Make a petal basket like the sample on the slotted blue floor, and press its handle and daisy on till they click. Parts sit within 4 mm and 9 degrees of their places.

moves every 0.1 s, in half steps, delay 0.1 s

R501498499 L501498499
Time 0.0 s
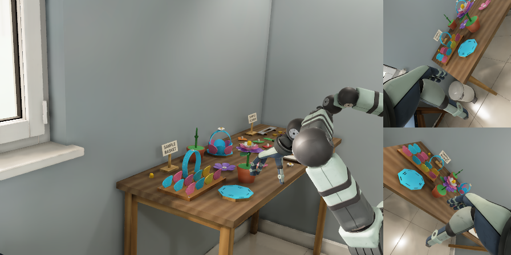C514 R614604627500600500434500575081t513490603i518589604m503590605r489590602e694560591 L569610556500600500566500425080t513510603i518411604m503411605r489410602e574561473

hold
Li501500500r500509501
Lm501500500r500536496
Li502500500m502500500r502553473
Lr502543457
Lr502520463
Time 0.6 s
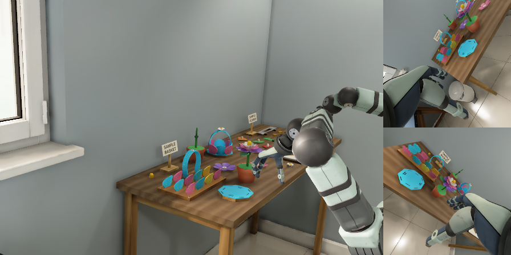C514 R614604627500600500434500575081t513490603i518589604m503590605r489590602e694560591 L569610556500600500566500425080t513510603i519411604m505411605r490458587e574561473

L501500499
Lr500501494
Lr500499496
R501496499 L501496499
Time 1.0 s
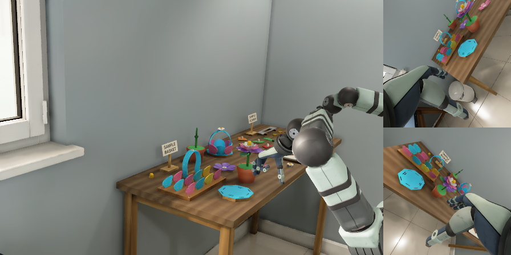C514 R614604627500600500434500575081t513490603i518589604m503590605r489590602e694560591 L569610556500600500566500425080t513511603i520411604m505411605r491467559e574561473

R501488499e499488501 L501486499r500499498e499488501
R501474499e499476501 L501474499e499474501
R503462497e499464501 L503462497e499462501
R503454497e497458500 L503454497e501458501
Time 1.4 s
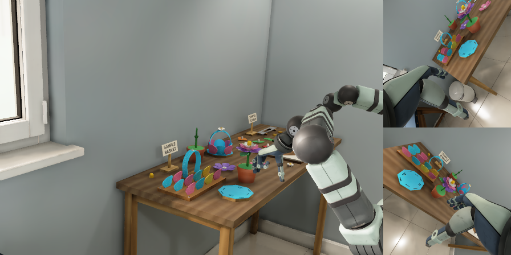C514 R614601627500600500434500575081t513490603i518589604m503590605r489590602e694557591 L569607556500600500566500425080t513511603i520411604m505411605r491466556e575558473

R501444499e496454496 L501442499e504454501
R501448499e494456497 L501448499e503456503
R501456499e497458500 L501456499e500458503
R501458499e497460503 L501460499e499458501
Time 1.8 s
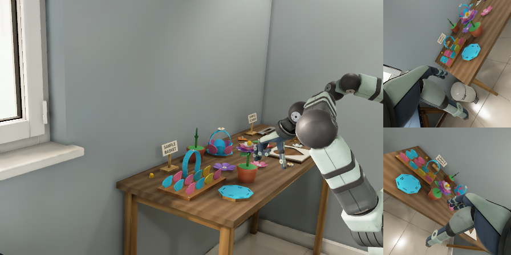C514 R614590627500600500434500575081t513490603i518589604m503590605r489590602e694546590 L570596556500600500566500425080t513511603i520411604m505411605r491466556e575546473

R501458499e497458503 L501458499e499458501
R501456499e499458501 L501456499e499458501
R503456497e497458500 L501454499e499458501
R503456497e497458500 L501456499e500458503
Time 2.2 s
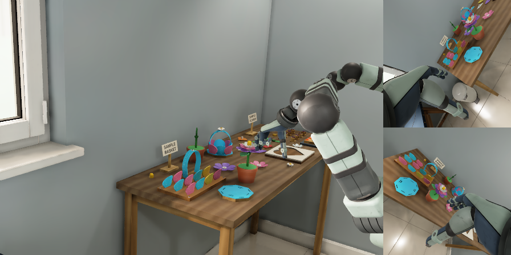C514 R614582627500600500434500575081t513490603i518589604m503590605r489590602e694539590 L569588556500600500566500425080t513511603i520411604m505411605r491466556e575539473

R501458499e497458500 L501456499e500458503
R501458499e497460503 L501458499e497460503
R501458499e497460503 L501458499e497460503
R501458499e497460503 L503460497e499460501
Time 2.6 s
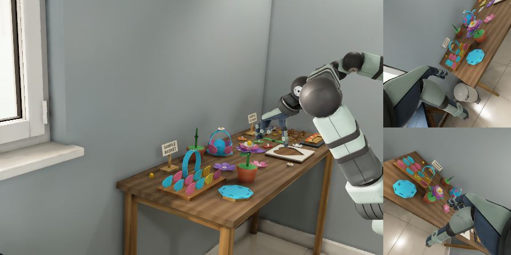C514 R614572627500600500434500575081t513490603i518589604m503590605r489590602e694528590 L569578556500600500566500425080t513511603i520411604m505411605r491466556e575528473

R501458499e497458500 L503458497e499458501
R503458497e499458501 L501458499e499458501
R503464497e499460504 L501464499e497460503
R501476499e498470507 L501476499e494470503
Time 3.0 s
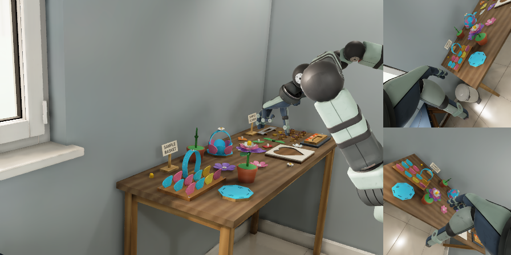C514 R614563627500600500434500575081t513490603i518589604m503590605r489590602e694519590 L569569556500600500566500425080t513511603i520411604m505411605r491466556e575519473

Re499486504
hold
R501498499
hold
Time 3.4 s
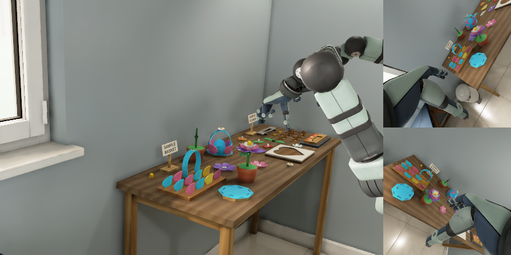C514 R614561627500600500434500575081t513490603i518589604m503590605r489590602e695517591 L569567556500600499566499425080t513511603i520411604m505411605r491466556e574517473

hold
hold
B504499496
B512498488
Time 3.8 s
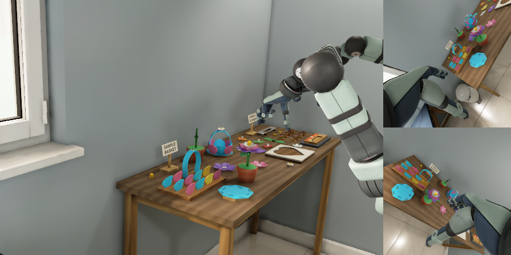C514 R614561627500600500434500575081t513490603i518589604m503590605r489590602e695517591 L569567556500600500566500425080t513511603i520411604m505411605r491466556e574517474

B522497478
B531496468
B539494460
B546493454
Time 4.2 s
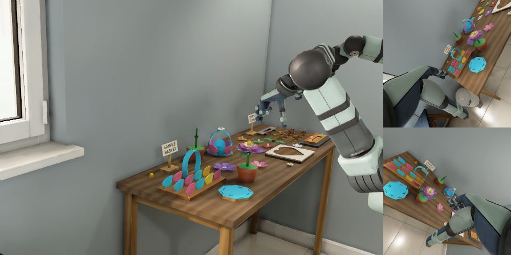C514 R617561636500600500438500579081t513490603i518589604m503590605r489590602e695517596 L569567568500600500562500421080t513511603i520411604m505411605r491466556e569518486

B550492449
B552491446
B554490444
B553491445
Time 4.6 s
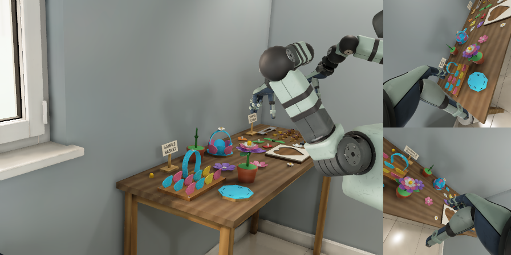C514 R629561665501600500452500588081t513490603i518589604m503590605r489590602e700517613 L569567605500600499548499412080t513511603i520411604m505411605r491466556e555517528

B552491447
B548492451
B542493457
B534495464
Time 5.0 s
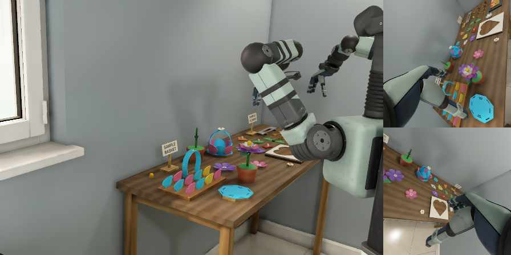C514 R642561686500600500465500594081t513490603i518589604m503590605r489590602e705517623 L575567635500600499535499406080t513511603i520411604m505411605r491466556e550517555

B527496473
B518497482
B508499492
hold
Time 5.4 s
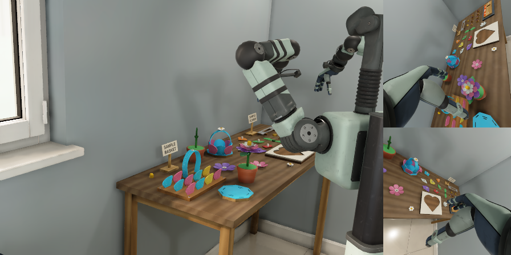C514 R652561698500600500473500596081t513490603i518589604m503590605r489590602e709517629 L581567654500600499527499404080t513511603i520411604m505411605r491466556e549517576

hold
hold
hold
hold
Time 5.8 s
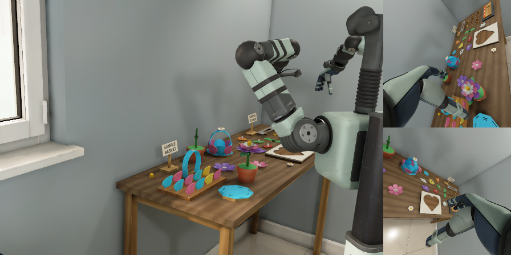C514 R652561697500600500473500596081t513490603i518589604m503590605r489590602e709517629 L581567652500600500527500404080t513511603i520411604m505411605r491466556e549517576

L501500501
hold
hold
hold
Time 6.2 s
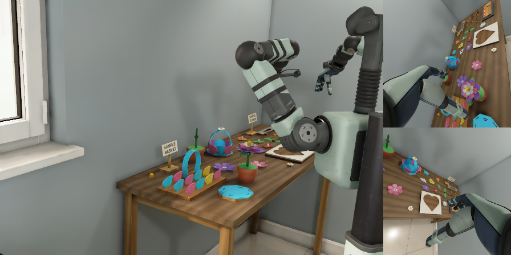C514 R652561698501600500473500596081t513490603i518589604m503590605r489590602e709517630 L581567653500600499527499404080t513511603i520411604m505411605r491466556e549517576

R500498497
L500502500500502500500t500497501i500505501m500503500
L494504500499510501500t500494501i500509501m500506500
L486512500497526503500t500491501i500511501m500509500
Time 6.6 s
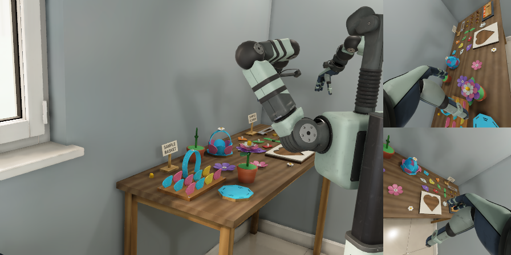C514 R652561698500600500473500596081t513490603i518589604m503590605r489590602e709517630 L581567653500600499526499403080t513509604i520414605m505412605r491466556e548518576

L472526499494554503500t500490500i500510500m500510500
L456540501493578504500t500490500i500510500m500511500
L445548503493594507500t500489500i500511500m500511500
L442552503493604510500t500489500i500511500m500511500
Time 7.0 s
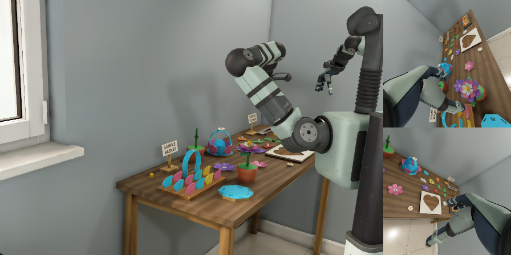C514 R652561698500600500473500596081t513490603i518589604m503590605r489590602e709517630 L575572654497600496491496400061t513498604i520426606m505423605r491466556e539525574

L445554503496608513500t500489500i500511500m500511500
L446554502498608513500t500489500i500511500m500511500
L446552502501608513500t500490500i500506500m500511500e505510540
L445550500504608513500t500492500i500504500m500505500e520496553
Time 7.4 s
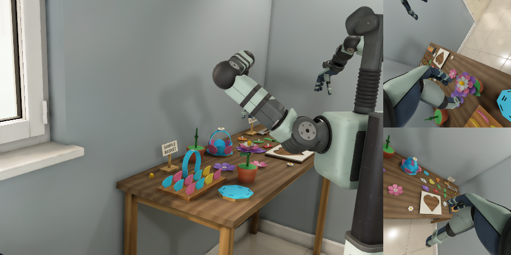C514 R652561698501600500473500596081t513490603i518589604m503590605r489590602e709517630 L561585655486599500419488442030t513483605i520442606m505439605r491466556e533534577

L442552500505608511500t500497500m500504500
L442554500508606511500i500502500
L445560500510606510500t501492498i500506499m500506499r500500498e562474568
L450576500508594509500t500498500i500501500m500501500r500500499e558484563
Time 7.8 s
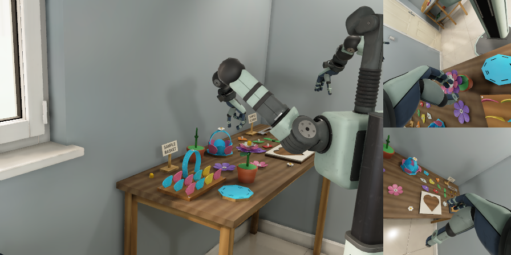C514 R652561698501600500473500596081t513490603i518589604m503590605r489590602e709517630 L550595656484598514402483505022t513479605i520444606m505444605r491466556e539531586

L462608498507570507500i500499500e536512560
L475632497506544503500r500500501e510538557
L487640496503522500500e500552555
L497624497e498554549
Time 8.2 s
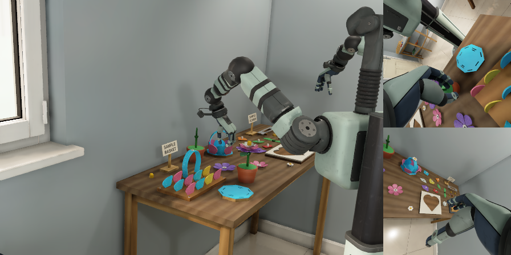C514 R652561698500600500473500596081t513490603i518589604m503590605r489590602e709517629 L541621657491596526420478555018t513476605i520445605m505445605r491466555e546535602

L503592497e499546537
L504552499e501530524
L503520497
hold
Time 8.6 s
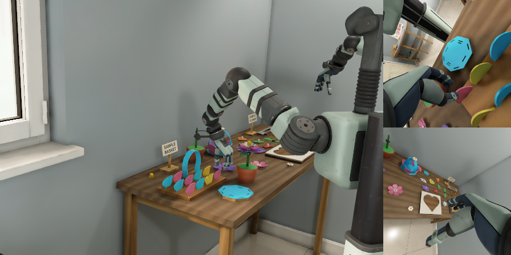C514 R652561698501600500473500596081t513490603i518589604m503590605r489590602e709517629 L541638656492596526420478556019t513477605i520445605m505445605r491466556e546541607

hold
R501500499
hold
hold
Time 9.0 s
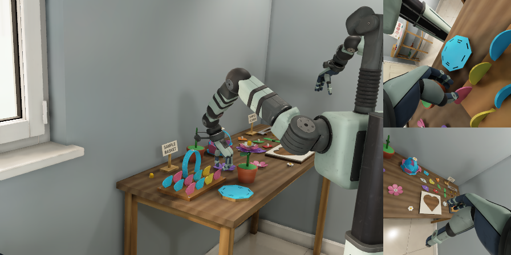C514 R652561697500600500473500596081t513490603i518589604m503590605r489590602e709517630 L541638656492596527420478556019t513477605i520445605m505445605r491466556e546542607

L503496497
hold
hold
hold
L500500503t500496500i500503500m500503500
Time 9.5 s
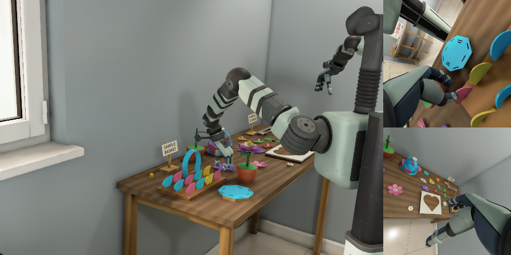C514 R652561698500600500473500596081t513490603i518589604m503590605r489590602e709517630 L541638656492596527420478556019t513477605i520445605m505445605r491466556e546541607

L498506507501500501500t500494500i500506500m500505500
L497518508m500505500e505520517
L497528508t500495500i500506500m500505500e502528520
L500526506t500495500i500506500m500505500e500526517
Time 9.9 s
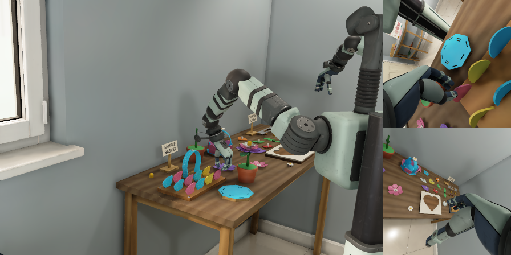C514 R652561698500600500473500596081t513490603i518589604m503590605r489590602e709517630 L541640658491596527420477556009t513472605i520450606m505449605r491466556e547543608

L501518504t500495500i500506500m500505500e497522511
L500510500t500495500i500505500m500506500e498514507
L500500497t500497499i499502499m500501499e499508504
L500486497t501491497i499504498m500502498r500500498e501496499
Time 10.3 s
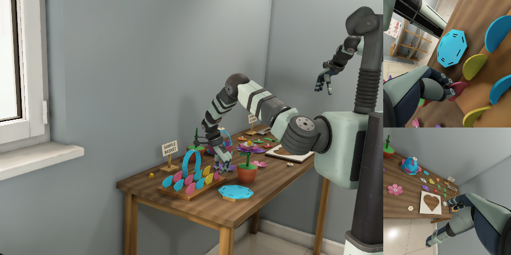C514 R652561698501600500473500596081t513490603i518589604m503590605r489590602e709517630 L540645659491596527420477556001t513468605i520455606m505455606r491466556e546547610

L501472499t501486494i498506497m499504497e503488494
L501444499t501486494i498507497m499506497r500500497e506470486
L504422493500496500500t501486495i498509497m499507497
L509430475500488500500r500500498
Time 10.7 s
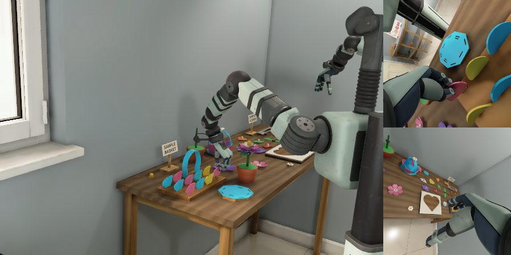C514 R652561698501600500473500596081t513490603i518589604m503590605r489590602e709517629 L540639659491596527420477556000t513466604i520455606m505455605r491466554e547543608

L516454454499476499500m500507497r500500498
L530476433499462496500r500500498
L545490420499450496500
L561496419499444496500t502485494r500499498
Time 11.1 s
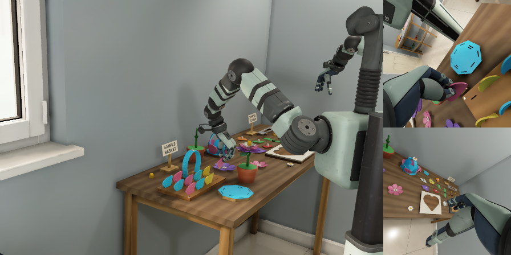C514 R652561698500600500473500596081t513490603i518589604m503590605r489590602e709517630 L544628650488596525412478542000t512467605i520456606m505455605r491466551e546532597

L572496428499440496500
L583496442499440496500
L589498456499444496500t502486494r500499498
L580506473499454496500
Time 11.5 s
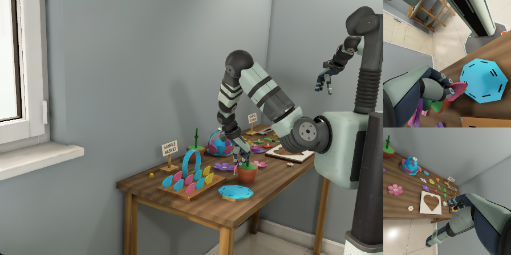C514 R652561697501600500473500596081t513490603i518589604m503590605r489590602e709517630 L557627635481597518402480501000t512466605i520456606m505455605r491465549e542525581

L562518487500466497500
L537538495500480497500
L516550496
L503544497
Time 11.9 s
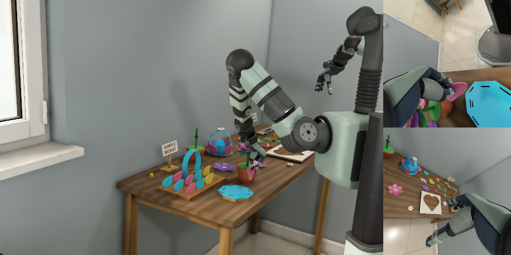C514 R652561698500600500473500596081t513490603i518589604m503590605r489590602e709517630 L570632632479597512405482476000t512467604i520456606m505455605r491464547e542525581

L500530497500500500500
hold
L503502497
hold
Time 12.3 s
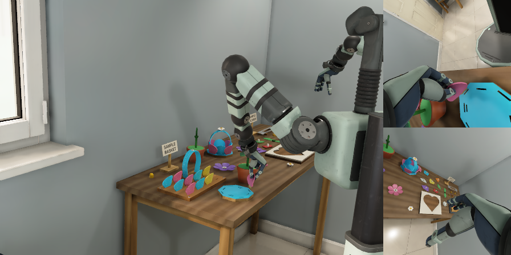C514 R652561698501600500473500596081t513490603i518589604m503590605r489590602e709517630 L571639632479597512405483475000t512467604i520456606m505455605r491464547e540529586

L501500499
hold
L499500501501498499500
L497500503503496497500
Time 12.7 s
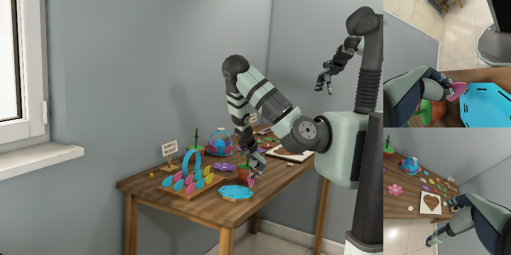C514 R652561698500600500473500596081t513490603i518589604m503590605r489590602e709517630 L571639632479597512405483475000t512467604i520456606m505455605r491464547e540529586

L497506503503496494500
L500512503503496494500
L501514501
L501512499
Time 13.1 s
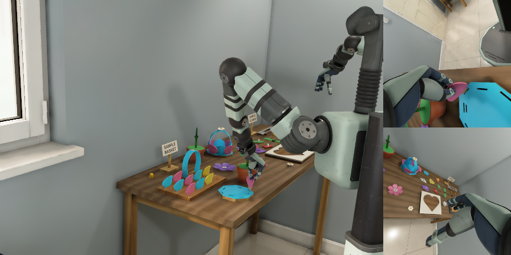C514 R652561698501600500473500596081t513490603i518589604m503590605r489590602e709517630 L570641633482598513405487472000t512467604i520456606m505455605r491464547e538532586

L501512499
L501512499
L501512499
L501510499t503486495i497509496r500499499
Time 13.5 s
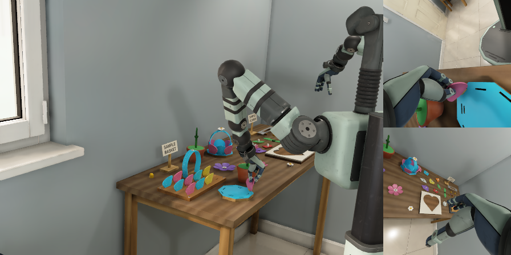C514 R652561698500600500473500596081t513490603i518589604m503590605r489590602e709517630 L570644633482598513405487472000t512467604i520456606m505455605r491464547e537534588

L501506499
hold
hold
L500498497t502489496i499506497m500504497
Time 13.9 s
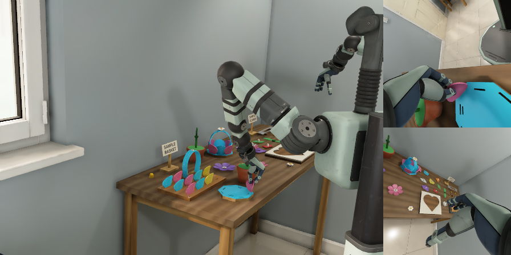C514 R652561698500600500473500596081t513490603i518589604m503590605r489590602e709517630 L571645633482597513405487472000t512467604i519457605m505456605r491463546e537535588

Lt501496499i500502499m500502499
L501498499t500501500i500499500m500499500
hold
L501498499t500501500m500499500
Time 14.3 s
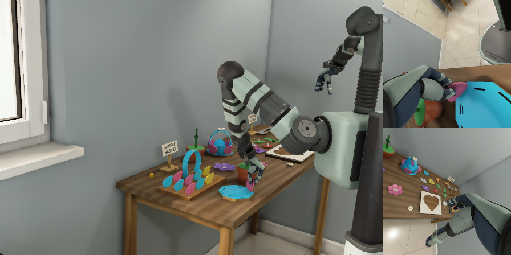C514 R652561698500600500473500596081t513490603i518589604m503590605r489590602e709517630 L570645633482598513405487472001t512469605i519455606m505454605r491463546e537535588

L501496499t500501500i500499500m500499500
L503490497t500503500i500497500m500497500
L506480494t500506500i500492500m500494500r500501503
L507460493t500507500i500491500m500492500r500501504e505478473
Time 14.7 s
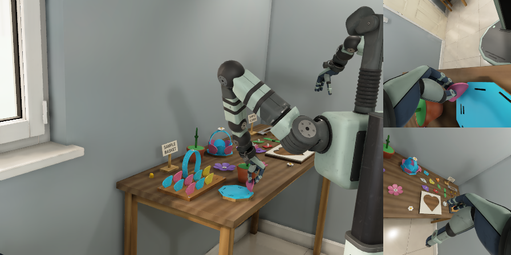C514 R652561698501600500473500596081t513490603i518589604m503590605r489590602e709517630 L571643633482597513405487471007t512472605i519452606m505451605r491464547e537533587

L506448492500502500500r500501504
L489456497499508501500r500501505
L462474503496516501500i501499500
L423488515493528501500r500501504
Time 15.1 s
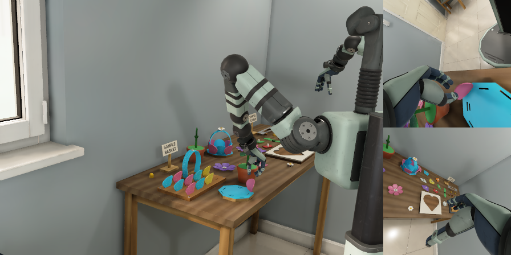C514 R652561697500600500473500596081t513490603i518589604m503590605r489590602e709517630 L568634632482598513404486477019t512477605i519445606m505445605r491465553e539528581

L392496523491536503500
L375500526491542505500
L372500523491544505500
L372500523491544505500
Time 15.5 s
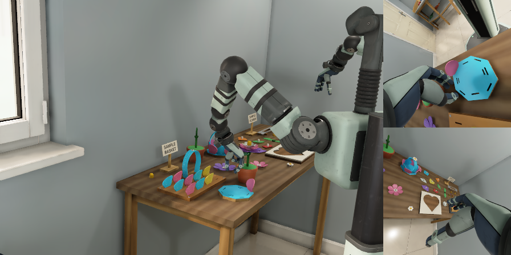C514 R652561698501600500473500596081t513490603i518589604m503590605r489590602e709517630 L543634637484598512402483507019t512477605i520445606m505445605r491466555e539532588

L372498526493544507500
L372498526493544510500
L374500524493544510500
L384510523494540508500
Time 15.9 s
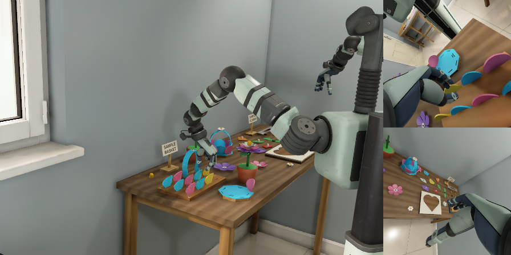C514 R652561698500600500473500596081t513490603i518589604m503590605r489590602e709517630 L519634642483598512409480535019t512477605i520445606m505445605r491466555e540539598

L399520519496534507500
L430520511498524507500
L465512506500512506500e489558508
L489502503
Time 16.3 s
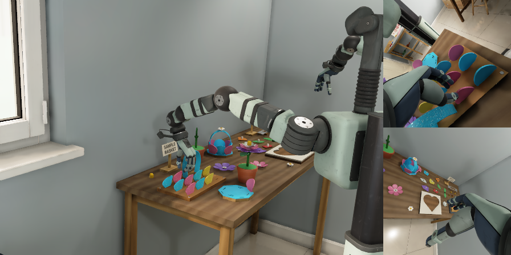C514 R652561698501600500473500596081t513490603i518589604m503590605r489590602e709517629 L500638646482598513420478556019t512477605i520445606m505445605r491466555e536560606

hold
L504498499501500501500
hold
L501498499
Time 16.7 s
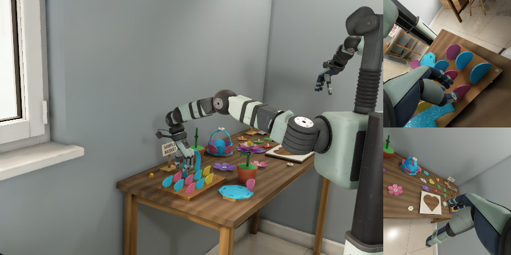C514 R652561698500600500473500596081t513490603i518589604m503590605r489590602e709517630 L499639646481597513420477556019t512477605i520445606m505445605r491466555e536561606

hold
hold
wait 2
L506498497
hold
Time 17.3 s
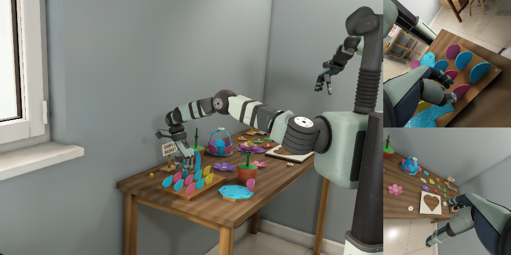C514 R652561698501600500473500596081t513490603i518589604m503590605r489590602e709517630 L499639646481597513420477556019t512477605i520445606m505445605r491466555e536561606

hold
L503496497
hold
hold
L503502497t500495500i500504500m500504500
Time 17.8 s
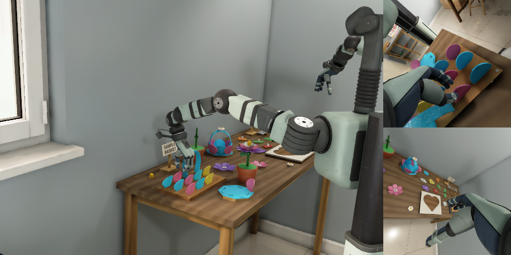C514 R652561698501600500473500596081t513490603i518589604m503590605r489590602e709517630 L499639646481597513420477556019t512477605i520445606m505445605r491466555e536561606

L501506496499502499500t500494500i500506500m500505500
L500516497t500494500i500506500m500505500
L497524500t500494500i500506500m500505500
L499524501t500495500i500506500m500505500
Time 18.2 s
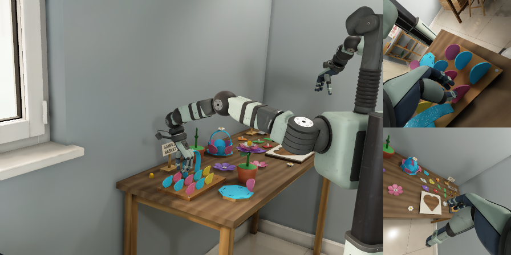C514 R652561698501600500473500596081t513490603i518589604m503590605r489590602e709517630 L499640646482598512421478557009t512472605i520450606m505450605r491466555e536563607

L500516500t500494500i500506500m500505500
L501506499m500505500
Lt501495498i499503498m500501499
L503488497t501490495i498505497m500503497r500500498
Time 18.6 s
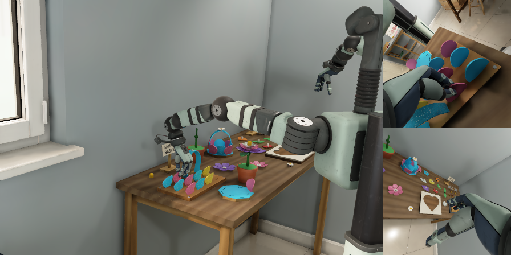C514 R652561698501600500473500596081t513490603i518589604m503590605r489590602e709517630 L498644646482598513420478557000t512468606i521455606m505455606r491466555e535567607

L503472497t502484493i498507496m500505496
L504442499t502485494r500500498
L507420499500496500500t502487495r500500498
L520428498500478500500r500500498
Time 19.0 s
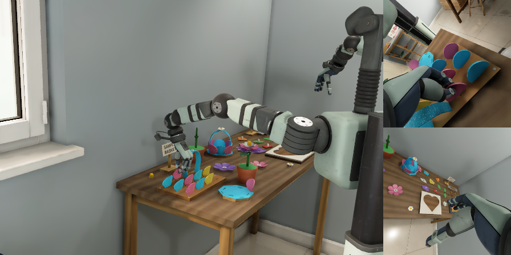C514 R652561698501600500473500596081t513490603i518589604m503590605r489590602e709517630 L498639647482598512420478556000t512466604i521456605m505455605r491466553e536563606

L538454497501456499500r500500498
L558478497500426497500
L574492499500404497500r500500498
L582498499500394497500
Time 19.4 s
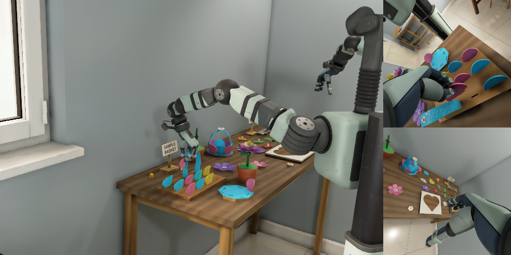C514 R652561698501600500473500596081t513490603i518589604m503590605r489590602e709517629 L505628646480598507407478529000t512466604i521456605m506455605r491466551e536550601

L585498496500390497500
L585498496500388497500r500499498
L585498496501388496500
L584498497503390497500
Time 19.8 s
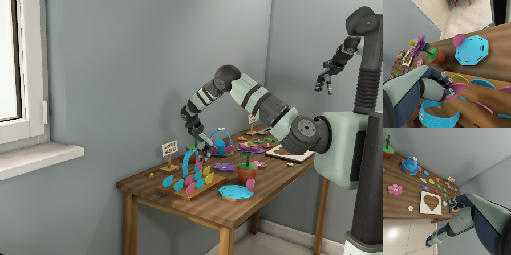C514 R652561698501600500473500596081t513490603i518589604m503590605r489590602e709517630 L522628646482598491414480453000t512466604i521456605m506455605r491466549e535537587

L582498496501390499500
L581498497501390499500m499506497r500499499
L578500497501394499500
L564508497503412500500
